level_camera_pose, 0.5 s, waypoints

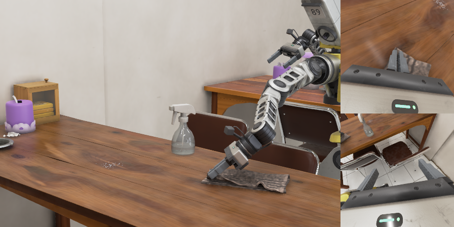R 502 300 2513, -77 55 -32, -44 -10 89, 110. L 136 553 1648, -76 65 -1, -1 0 100, 5. Camera 583, 0 21 98, 100 0 0
R625575878423555468456490589110 L534638662424565499499500600005

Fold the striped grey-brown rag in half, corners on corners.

L530640664424565502502500600005
